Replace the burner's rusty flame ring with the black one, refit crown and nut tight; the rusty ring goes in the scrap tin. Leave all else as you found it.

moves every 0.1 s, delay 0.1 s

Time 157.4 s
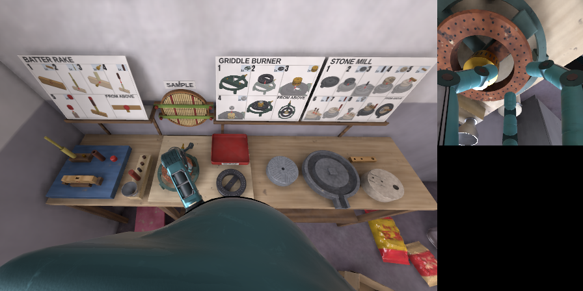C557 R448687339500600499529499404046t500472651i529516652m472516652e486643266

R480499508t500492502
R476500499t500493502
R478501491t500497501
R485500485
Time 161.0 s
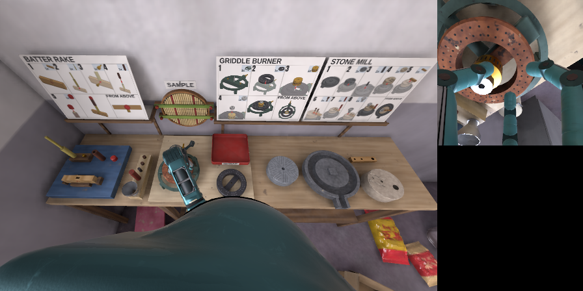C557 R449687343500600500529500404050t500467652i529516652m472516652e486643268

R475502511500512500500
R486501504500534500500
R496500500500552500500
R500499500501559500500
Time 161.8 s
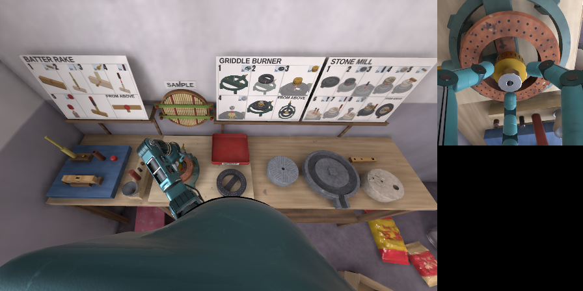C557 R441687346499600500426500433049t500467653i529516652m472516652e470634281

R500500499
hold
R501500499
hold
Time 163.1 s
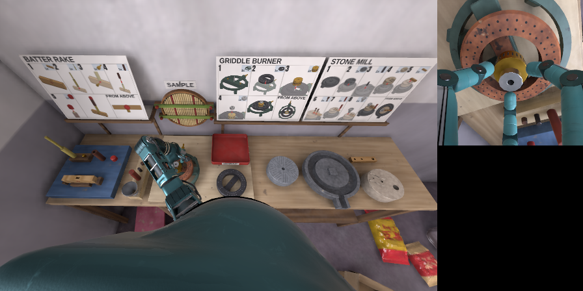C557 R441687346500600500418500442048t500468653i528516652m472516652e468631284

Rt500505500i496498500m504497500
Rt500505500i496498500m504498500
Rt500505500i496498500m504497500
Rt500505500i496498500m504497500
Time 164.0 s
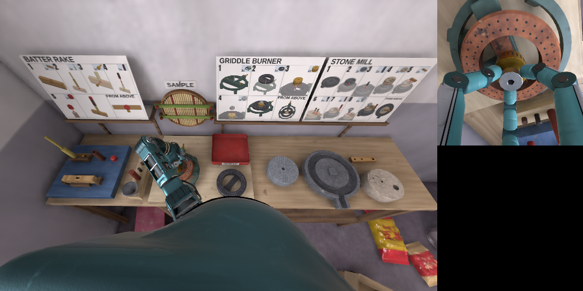C557 R441687347500600500418500442028t500478653i520512653m481511653e468631284

R500499500t500516492i480488489m520489488
R500497499
R500496499500487500500
R499496500500465500500t500517492i479488488m521488487
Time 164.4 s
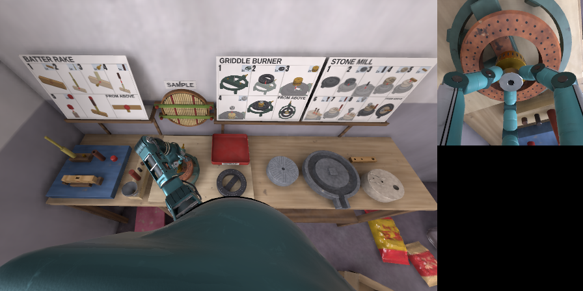C557 R441687346500600500419500442026t500480652i519511652m482510652e468631284

R500496499500448501500t500519490i476486486m524486485
R500496499500441501500t500521489i473484483m526485483
R500496499501440501500t500523488i472484482m527484481
R500495499501441501500
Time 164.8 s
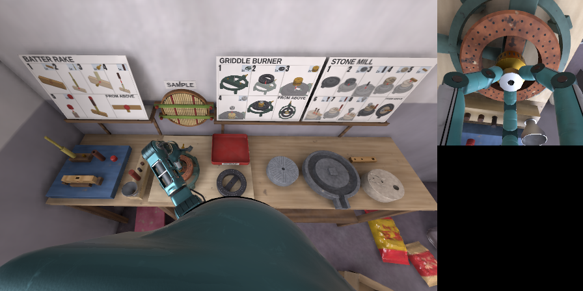C557 R441687346500600499477499403025t500480652i519511652m482510652e475637277

R501495500501454501500t500522488
R501494500501475501500
hold
hold
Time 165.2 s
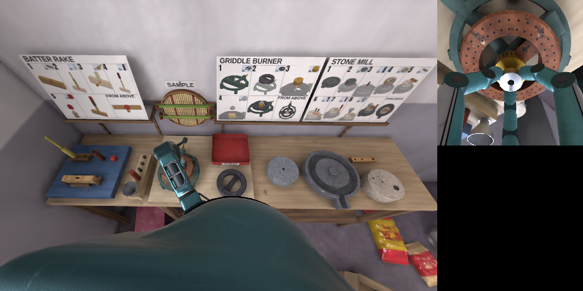C557 R441687346500600499530499405025t500480652i519511652m482510652e481640274

hold
R501496500t500512495i485491493m515492492
R500498500t500499500i499500500m501500500
R501499500i501500500m499500500
R501500500t500498500i501501500m499500500
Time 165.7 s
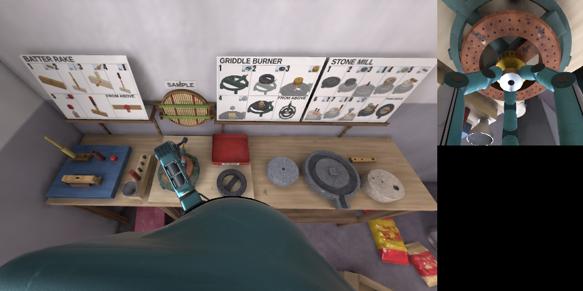C557 R441687346500600500530500405027t500479652i520511652m481511653e481640274

Ri501501499m499501499
Rt500498499i502501499m499501499
R500501499t500491500i507504500m493504499
R500501499500504500500m491505499
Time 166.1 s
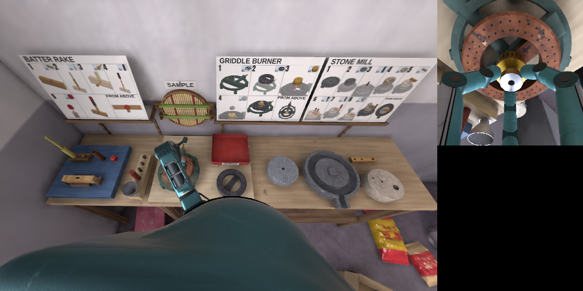C557 R441687347499600500530500404032t500477652i522513652m479512652e481640274

R500501499499523500500m494503500
R500501499499545500500t500497500
R499500500500557499500
R499500500500559499500
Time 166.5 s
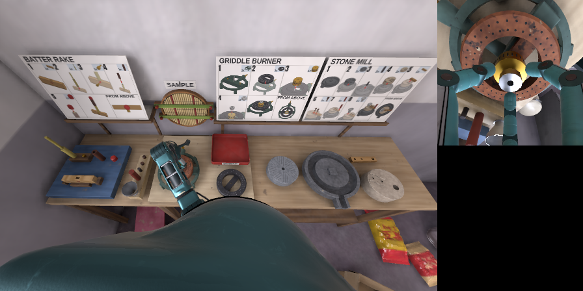C557 R441687346499600499499499400048t500468652i528516652m472516652e478639275

R499500500500559499500
R500500500500560499500
R500499501500560499500
R500499501500555499500
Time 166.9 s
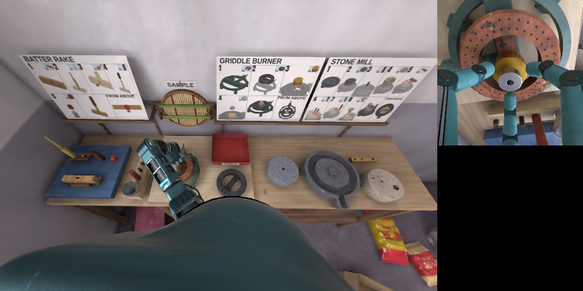C557 R441688346499600500425499434049t500468652i528516652m472516652e469632283

R501499500500536499500
hold
hold
hold
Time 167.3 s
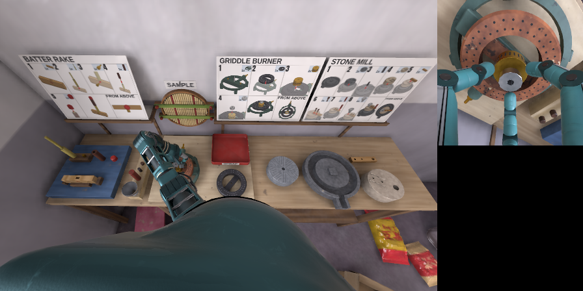C557 R441687346500600501402500480049t500468652i528516652m472516652e464626290

R500500500500500500500
Rt500502500i498499500m502499500
Rt500504500i496498500m504498500
Rt500504500i496498500
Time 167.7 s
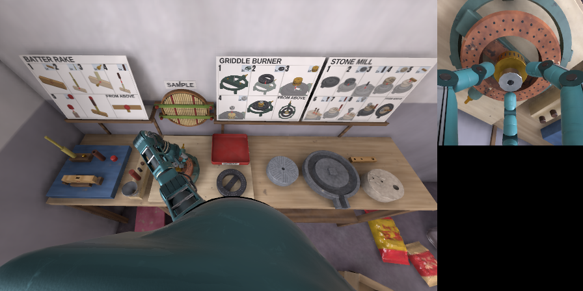C557 R441687346500600500402500481048t500468652i528516652m472516652e464625291

Rt500504500i496498500m504498500
Rt500504500i496498500m504498500
Rt500504500i496498500
Rt500504500i496498500m504498500
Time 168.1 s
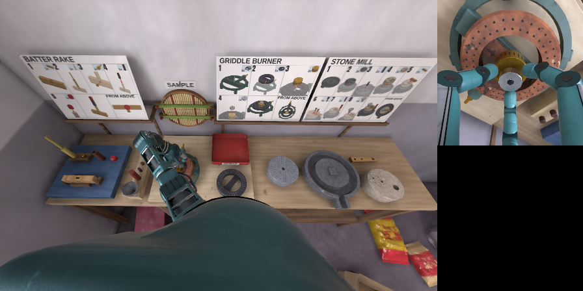C557 R441687346500600500402500480037t500473652i523513652m476514652e464625290

Rt500504500i496498500m504498500
Rt500504500i496497500
Rt500499500i500500499m504498500
Rt500501500i498499499m501500500
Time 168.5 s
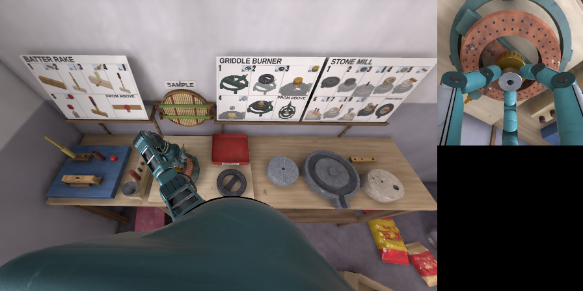C557 R441687346500600500402500480030t500477653i521512653m481511653e464625290

Rt500509496i487493494m511494495
Rt500517493i479488489m519489489
Rt500517492i478487488m520488488
Rm519489489
R500498500
R500497500500496501500
R500497500500477501500t500517492i477487487m520488488
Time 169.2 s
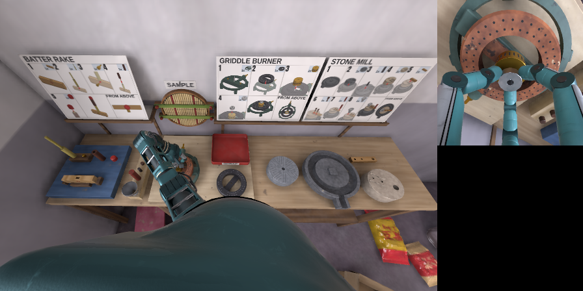C557 R441687346500600500402500480026t500479652i519511652m482510652e464625290

R500497500500456500500t500519491i475486485m523487486
R500496500500443500500t500521489i472484482m525486484
R500496500501440500500t500522489i471483481m526485483
R501499499501440500500t500522488
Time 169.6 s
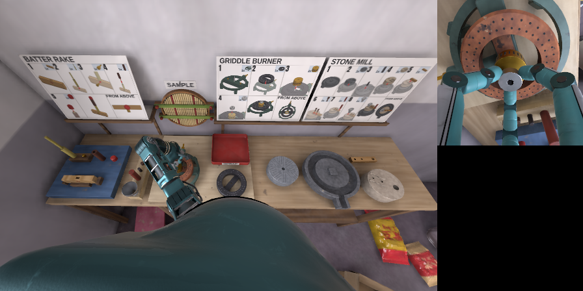C557 R441686347500600499432499427025t500479652i519511652m483510651e469632284

R501500500500441500500
R501500500500441500500
R501499500500445501500
R501499500501464501500
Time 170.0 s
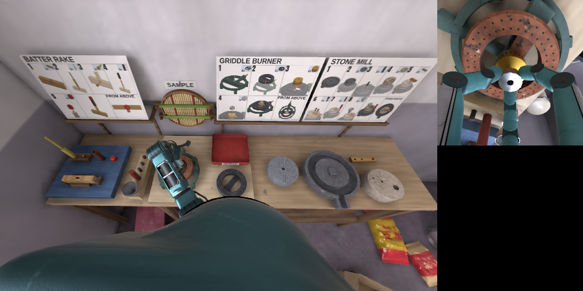C557 R441686346500600499508499400025t500479652i519511652m483510651e478639275

hold
R500500499500497500500
Rt500517492i477487487m520489489
Rt500515493i478488488m518490490
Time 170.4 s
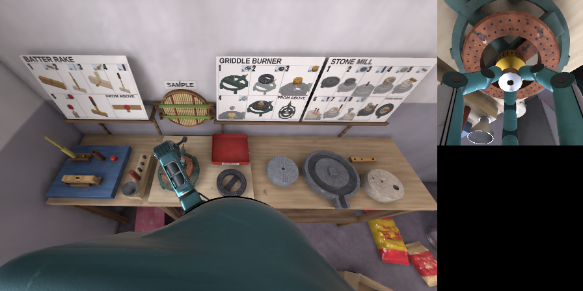C557 R441686346500600500530500405025t500479652i519511652m483510651e481640274

hold
Rt500516493i478488488
hold
R501499500
R501499499
